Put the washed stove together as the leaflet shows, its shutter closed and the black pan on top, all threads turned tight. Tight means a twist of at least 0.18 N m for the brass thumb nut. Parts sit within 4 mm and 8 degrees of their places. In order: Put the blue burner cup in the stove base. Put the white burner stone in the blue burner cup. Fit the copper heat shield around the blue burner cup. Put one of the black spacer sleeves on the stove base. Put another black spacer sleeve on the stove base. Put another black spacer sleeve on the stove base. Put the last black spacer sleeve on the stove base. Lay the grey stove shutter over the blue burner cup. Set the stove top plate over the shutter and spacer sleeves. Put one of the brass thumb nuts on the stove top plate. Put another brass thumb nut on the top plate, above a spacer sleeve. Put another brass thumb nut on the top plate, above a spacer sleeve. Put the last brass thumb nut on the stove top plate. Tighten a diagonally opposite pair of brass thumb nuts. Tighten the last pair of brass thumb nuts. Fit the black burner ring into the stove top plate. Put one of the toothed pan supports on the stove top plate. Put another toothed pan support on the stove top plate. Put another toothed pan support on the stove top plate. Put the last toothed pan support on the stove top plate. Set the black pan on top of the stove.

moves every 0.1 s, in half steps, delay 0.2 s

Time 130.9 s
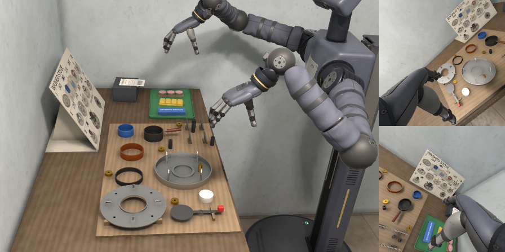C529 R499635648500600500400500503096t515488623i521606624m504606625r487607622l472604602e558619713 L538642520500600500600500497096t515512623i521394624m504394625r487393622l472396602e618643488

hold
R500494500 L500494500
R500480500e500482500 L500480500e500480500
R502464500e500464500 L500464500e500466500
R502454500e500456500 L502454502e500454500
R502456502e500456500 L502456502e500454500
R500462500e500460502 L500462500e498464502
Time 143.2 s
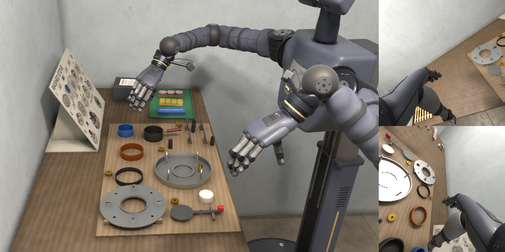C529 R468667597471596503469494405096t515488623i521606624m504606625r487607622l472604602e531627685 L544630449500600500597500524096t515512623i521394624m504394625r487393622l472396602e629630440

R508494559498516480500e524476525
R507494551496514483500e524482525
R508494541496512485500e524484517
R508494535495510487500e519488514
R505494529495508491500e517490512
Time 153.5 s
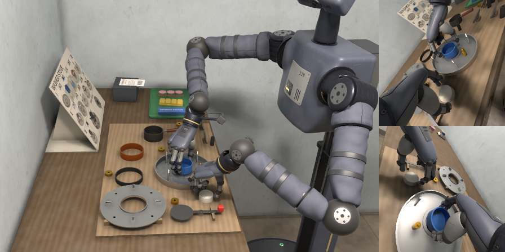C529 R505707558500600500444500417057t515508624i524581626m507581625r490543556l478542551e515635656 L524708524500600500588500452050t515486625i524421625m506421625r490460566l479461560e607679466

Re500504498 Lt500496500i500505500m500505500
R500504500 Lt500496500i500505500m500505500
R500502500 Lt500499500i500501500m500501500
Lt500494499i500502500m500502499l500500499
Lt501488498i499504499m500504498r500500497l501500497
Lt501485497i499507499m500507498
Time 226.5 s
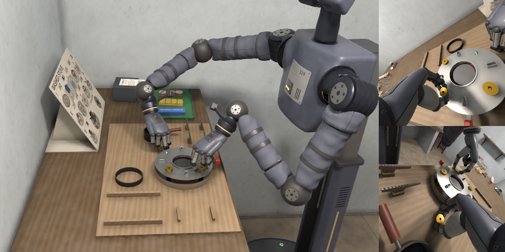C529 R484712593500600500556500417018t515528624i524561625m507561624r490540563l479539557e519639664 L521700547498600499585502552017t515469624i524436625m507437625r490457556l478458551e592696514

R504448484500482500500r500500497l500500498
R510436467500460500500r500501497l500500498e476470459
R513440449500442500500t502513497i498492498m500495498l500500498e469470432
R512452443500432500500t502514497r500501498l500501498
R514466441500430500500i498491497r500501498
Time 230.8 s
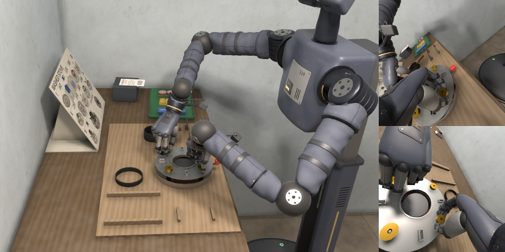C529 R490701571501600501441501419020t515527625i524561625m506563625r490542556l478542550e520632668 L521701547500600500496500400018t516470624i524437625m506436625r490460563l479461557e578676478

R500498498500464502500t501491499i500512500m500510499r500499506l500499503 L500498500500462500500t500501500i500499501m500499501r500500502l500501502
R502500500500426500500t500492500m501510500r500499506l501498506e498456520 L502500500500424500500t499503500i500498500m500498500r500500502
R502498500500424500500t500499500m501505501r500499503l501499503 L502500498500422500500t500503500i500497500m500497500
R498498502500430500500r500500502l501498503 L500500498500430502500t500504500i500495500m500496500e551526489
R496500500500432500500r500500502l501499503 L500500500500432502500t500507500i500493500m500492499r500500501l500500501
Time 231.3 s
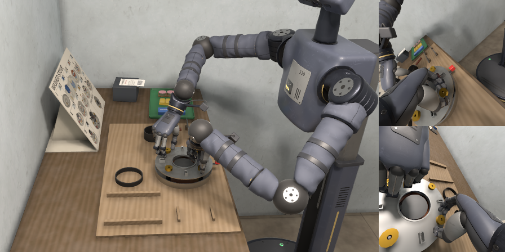C529 R490701571500600501446501416040t515518624i524573625m506572624r490541562l478540555e521637668 L521700547501600500504500400022t516472624i524435625m506434626r490460563l479461557e576675479

R496500500498434500500t500501501l500500504 L500500500500432500500i500494500m500494499r500500502l500500502
R498498500498434500500r500500502l500500502 L502500500500434500500t499504500
R500498498500432500500r500500502l500500501e497544472 L502500502500434500500
R500500498500422500500 L502500502500422500500r500500501l500500501
R500504500500406500500 L500502502500406500500e524546559
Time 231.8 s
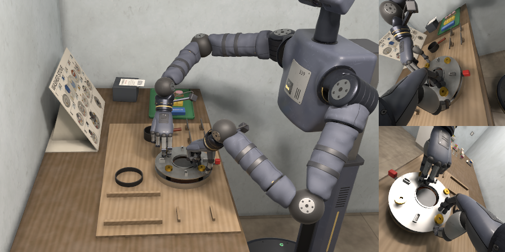C529 R490700571500600500508500400039t515520625i524573625m507573625r490541565l479539559e519634665 L521700547500600500564500423038t515479624i524427626m506426625r490460565l479461559e588682478

R500500500500396500500t500506500i500492501m500492501 L500502502500396500500t500494500i500506500m500508500
R500498498500392500500i500490501m500490501 L500500502498392500500t500495500m500510500
R498498498500390502500t500506500i500494500m500495500 L500498502498388500500t500495500i500506500m500505500
R498500498502388502500t499505499i500496499m500497499 L502500502498388500500t500496500i500505500m500504500
R498500500502438500500t499505500 L502500502498440498500t500496500i500504500
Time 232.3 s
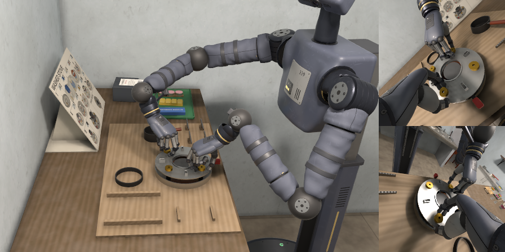C529 R490701571500600499585499447026t516525625i524566626m507565626r490541566l479539559e514641645 L520701547500600501600500506027t515475624i524432626m506434625r490460566l478461560e593693495

R498500502502530500500t500503499i499496499m499497499e501498526 L502500502498530498500t500499500i500502500m500501500
R500502504502590502500t501507498i499493499m499495499r500500498l500501498 L500502500498592500500t500496499i500503499m500502499r500500499l501500499
R500500504502608502500t501512496i498490498m499493498r500500497l501500497e518508611 L502502500498612500500t501491497i499505498m500504498r500500497l501500497
R500500502500612500500m500495498r500500497l501501497 L502500500500612500500t501490497i499506498m500505498
R502500500500610500500t503511497r500500497l501501498e527494601 L502498500502610500500i499506498r500500497l501500497
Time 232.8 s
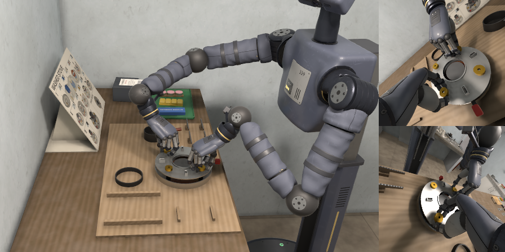C529 R490701571500600500582500443017t514530624i524563626m506561624r490541565l478539558e513641641 L520701547500600500600500501020t515471624i524435626m506436625r490460565l479461559e593694500

R502498500500602500500t504508498i499493498m500499500r500500497l501500498 L502498500502602500500t500489497i499508498m500506498r500500497l501499497
R504498500498586502500t504506499i499494499m500501501r500500497l500500498 L500498498502588500500t500488497r500500497
R504498498498576502500t504505499i499495499m500502501r500500497l500500498 L500498498502578498500i499508498m500506498r500500497l500500498
R504500498498572500500t504503500i499496499r500501498 L500498500502574498500t500489497r500500497l500500498
R504500496498572500500t504502500i499497499e518520522 L500498500502574500500t500490497i499506498m500505498
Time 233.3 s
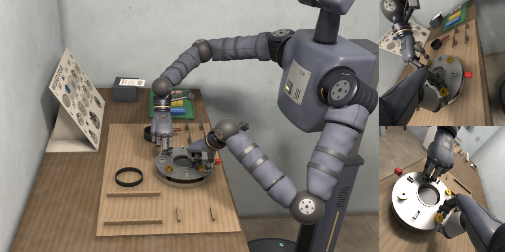C529 R490701572500600501503501400017t513529624i524563626m506559624r490541560l479540554e520639664 L521701547500600499560499420017t516469624i524436625m506438625r491460560l480460554e589683478

R504500496500574502500t503502500r500501501l500500501e527560513 L500498500502576500500t499493498i499504499m500503499r499499498l500499498
R504500496500580502500t503502500m500501501r500500503l500500502e533590495 L498498500500580500500t499495498m500502499
R505500494500594502500i500499500l500500503e531598473 L498498500500594500500r500499499l500499499
R502498496498576502500t502502500r500500501l500500501 L498498500502574500500t499496499i499502499m500501499
R498498496498500502500t500501500i500501500m500499499r500500498l500500499 L498498500502496500500t500499500i500501500m500501500
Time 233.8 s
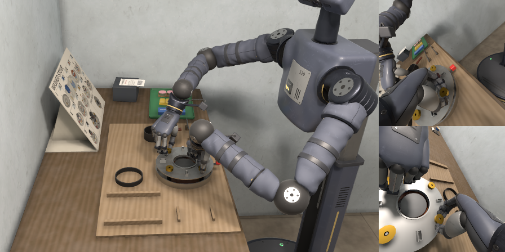C529 R490701572501600501436501423020t513527625i523561626m506561625r490541561l479540555e525649669 L521701547500600499489499401018t516471624i524437625m506438625r490459557l479459552e577674477

R498498498500432502500t499500500i500502500m500500499e491462523 L500498500500430500500t500501500i500499500m500499500r500501501l500501501
R500498500500412502500t498498499i500503500m500502499 L504498498498412500500t500502500i500498500m500497500e563532477
R498498502500416502500t498497499i500504500m500504500l500500499 L502500498500414500500t501503500i500496500m500496500
R498498500498418500500t500495500i500508500m500507500r500500501l501500500 L500502500500418500500t500506500i500493500m500493500r500500501l501500501
R498500500498418500500i500509500m500509501r500500502l500500502 L500500500500418500500t500506500i500493500m500492500r500500503l500500502
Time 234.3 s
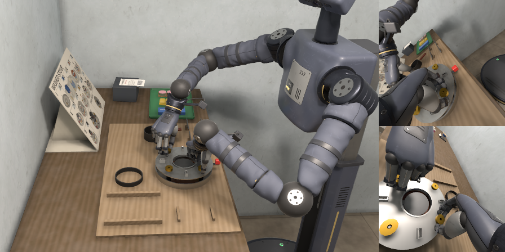C529 R490701571500600501459501409024t513525624i523564626m506563624r490541559l478540554e526651668 L521700547500600500518500402023t515473624i524435625m506435625r490460558l478460552e579675477

R498498500498418500500t501497500r500499504 L500500500500418500500r500501504l500501505
R500498500500410500500t501499500r500499505 L502500502500410500500e534542540
R500500498500398500500t501503500i500498500m500499500r500500504l501499504 L502500502500398500500t500499501i500501500m500500501r500500505l501501504
R500500498500390500500t501507500i500494500m500495500 L500500502498390500500t500495501i500505500m500509501l501500503
R498500498500388500500 L500502502498388500500m500510500
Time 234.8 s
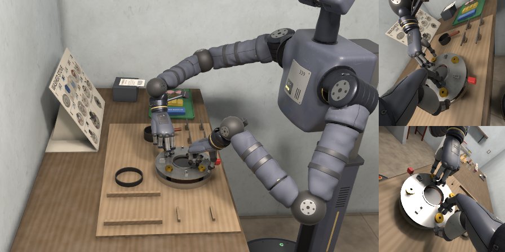C529 R490701572500600500539500408038t514520624i523573626m506572625r490540564l478540556e521648660 L521701547500600500585500447037t515479624i524427625m506427625r491461562l478461557e590684480

R498500498500390500500t500505500i500494500m500495500 L500500502498388500500t500495500i500505500m500506500r499499501
R500500498500390500500t500505500i500495500m500495500 L502500502498390500500t500495500i500505500m500503500
R500498500502448502500t500503499i500497499m500498499e491482451 L502500502498448500500t500496499i499502500m500502500
R500500502504538502500t501507497i500495498m500497498r500500498l500500498 L502502502498540498500t500491498i499504499m500505498r500499498l500500498
R499502506502594500500t501509497i499494498m500497498r500500497 L500502500498596498500t501487496i499505498m500508497r500500497e512480405
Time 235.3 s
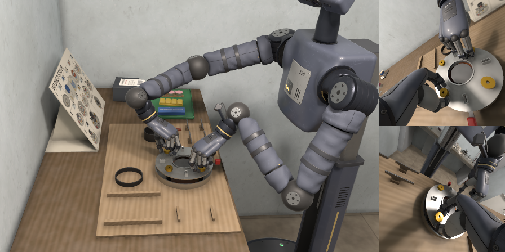C529 R490701570501600499599499483022t515529625i524566626m506565625r490541566l479539560e514645632 L521700547499600501590500543022t516472625i524435625m506435626r490460566l479461560e591695506

R500500504500610500500t502512497i499493498m500496499l501500497 L502500500498610500500t499490497i500504499m500506498r500500497l501500497
R502500502500614500500t503512497i499493498m500497499r500500497e530514612 L502500500500612500500t499490497r500500497
R502500500500614500500t504513497i499491498m500496499l501501497 L500500500502614500500t498489497m500506498r500500497l501499497
R504500500500606502500t504514496r499500497 L500498500502608500500i499503499m500507497r500500497
R504500498498594502500r499500497l500500498 L500498498502596498500t499490497r500500497l500500498
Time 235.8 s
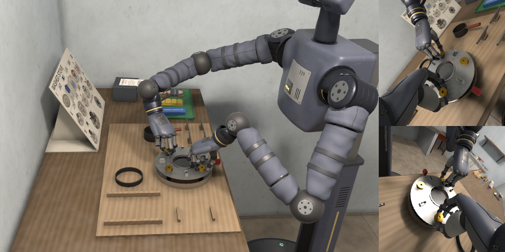C529 R489701572500600501549501413016t514532623i524565625m506561623r491541562l479539556e518648652 L521701547500600499590499457018t517470624i524437625m506437625r490460562l479461556e592689487

R506500497496588500500t504511497i498493498m500498500l500500498e527508549 L498498498502590498500t499492498i499502500m500505498r500499497l500500498
R506500497498588500500t504510498i499494499m500499500r500501497l500500498e533540528 L498498500502588500500i500501500l500500498
R507500495498588502500t505508498i499495499l500501498e544578503 L498498500502588500500t498492498r500499498l500499498e447474508
R505500494498594502500t505508498i499496499m500501500e551604475 L498498500502596498500t497493498m500504499r500499498
R505500494498606500500t506506499i499498499r500501499l500501499e543594454 L498498502502606500500t497494498i500501499m500503499l500499499
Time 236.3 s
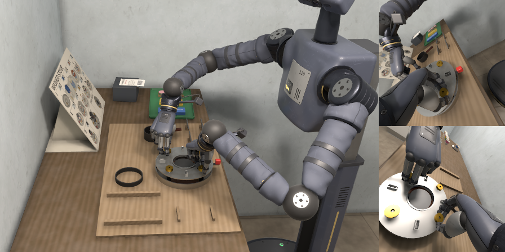C529 R490701572501600501464501407016t512531624i524563625m506561624r490541558l479540553e526652668 L521701547500600499523499403018t517470624i523437625m506437625r490459558l479460553e582676475

R503500494498588502500t506505499i499499499m500501500r500502499 L498498502502586500500r500498499l500499499
R501498494498542504500r500501500 L498498502500542498500i499500500
Rt505508498i500497499m500499499 Lt497491498i499501500m499504499
R502498496500502502500t504510497i500495499m500497499 Lt497489497i500503499m499506498
Rt504512497r500501499 Li500504499
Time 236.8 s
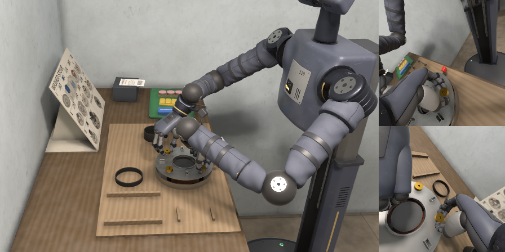C529 R490701572500600500415500448019t515530624i523564625m506562624r490543557l478541551e534670660 L520701547500600500458500409019t517471624i523436625m507437625r490457556l478459551e568669481

Rt504512497i499493499m500496499l500501500 Li500503499m500505498
R502498496498476500500t502506498i499497499m500498499 L498498502500476500500t499495499i500501500m500503499
R502498496498432500500t500499500i500500499m500501500r500499501l500499500 L500500502500434502500t501500500i500499500m500500501
R502498496498406500500t500498500i500502500m500502500l500499500 L502500500500406502500t500502500i500498500m500499500
R502498498498402500500t500497500i500503500m500503500 L504500500502404500500t500502500i499497500m500496500
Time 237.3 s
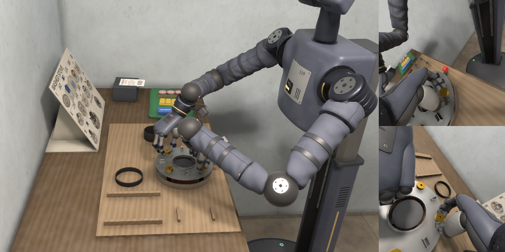C529 R490701571501600501423501436018t515530624i523565625m506562624r490543556l478542551e534669661 L520701547500600499472500404019t516471624i524437625m506437626r490457556l478458551e569670480

R502498500498406500500t500497500i500504500m500504500 L504500500502408500500t500503500i499496500m500495500e560532488
R500498502498408500500t500493500i500506500m500507500r500499502l501500501 L502500500500408500500t500507500i500493501m500491500r500501502l500501501
R500500502500406500500m500507501r500498503l501498503 L502500500500408500500r500503503l501503503
R500500500500400500500i500503500r500499506l501499505 L502500502500404500500t499504500r500501505l501502505e534544536
R500498498498394500500t500501501i500499500m500501501r500499505l500499507 L502500502500396500500t499498500i500501500m500502500r500501508l501501507
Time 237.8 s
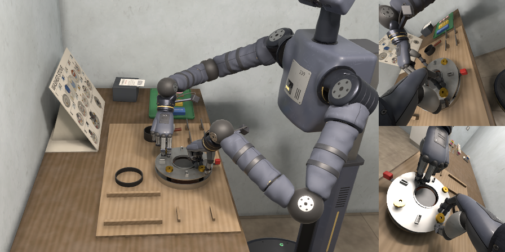C529 R490701572500600501503501400031t515524624i524571625m506569624r490541558l478541552e528659663 L521701547500600500558500419033t516477624i523430625m506429626r490458557l478459552e586678475

R500498498498390500500t500505500i500496500m500496500r500500505l500500505 L500500500498390500500t499494500i500506500m500506500
R500500498500388500500t500505500m500496500 L500500502498390500500
R498500498500388500500t500505500i500496500m500496500 L500502502498390500500t500495500i500506500m500506500l500500501
R500500498500388500500i500496500m500496500e474452401 L500502502498390498500t500496500i500504500m500505500
R500500500502448502500t500503500i500496500m500496500e482460458 L502500502498448498500t500501500i500501500m500501500
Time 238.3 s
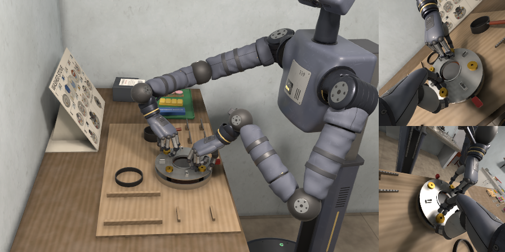C529 R490701571500600500587500451027t515526624i524569625m506568625r490540565l478539559e518654641 L521700547499600501600501506026t515474624i523433626m506433626r490459565l479461559e592691492

R498500502502540502500t500501500i500500499m501500500 L504500502498538500500t500495499i500504499m500503498
R502502502502596500500t501508498i500497499m500497499r500500499l501500499 L502502500498592500500t501489497i499506498m500507497r500500497l500500498
R502500502500612500500t501513497i499494499m500494498r500500497l501500497 L502500500498608500500t501485496i499508498m500508497l501500497
R502500502500614500500t501516495i499492498m500493497 L502500500500612498500t501487497m500506498r500500497
R502500502500614500500m500494498r500500497l501500497 L502500500500612498500i499508498m500506498r499500497l501499497
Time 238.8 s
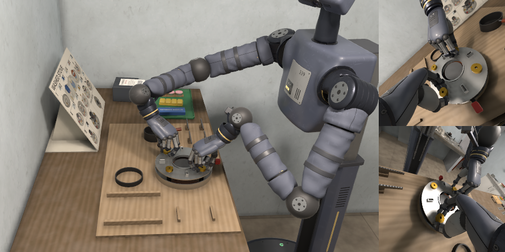C529 R490701571500600501581500442020t515530624i524565625m506565625r490540565l479539559e516650639 L521701547500600500600500497019t516470624i524436625m506437625r491459564l479461558e592692496

R502500500498610502500i499492498m500493498r500500497 L502500500502606500500t500489497
R502498500498602502500t503514496l500500498 L500500500502598500500t500491497i499506498m500505498r500500497l500500498
R504498498498596502500m500494498r499500497l500500498e540534540 L500500500502594498500t500494498i500504499m500503499r500499497l500500498
R502500498500596500500t503512496i498493498l500500498e556578506 L500500500502596498500t500495499l500500498
R502500498500602500500t503511497i498494499m500495499r500501497l500501498e554586482 L500498500502598498500r500499498l500499498
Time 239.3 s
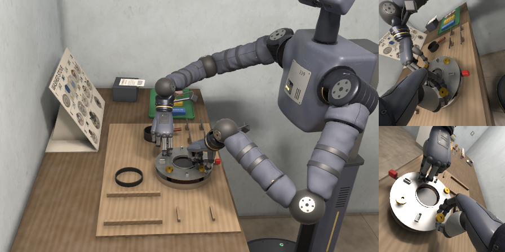C529 R490701571500600501492501400017t514532624i524564625m506564625r491540560l479539555e526656663 L521701547499600499552499415018t515470624i524437625m506437625r490459560l479461554e587679475

R502500500500608500500t503510498i499495499m500496499r500501498l500501498 L500498500500604500500r500499499
R500498500500596500500t502507498i499496499m500497499 L500500500500592500500t500495499i499502500m500502500
R500500500500518500500t501503499i500498499m500499499r500500501l500499501 L500500500502516500500t500498500i500501500m500501500l500500501
R500500500502434500500t500499500i500501500m500501500r500499501 L500500500500436500500t500501500i500499500m500499500r500501501l500501501
R502500500502400500500t499499500i500502500m500503500 L502500500500404500500t500502500i500498500m500497500e567532473
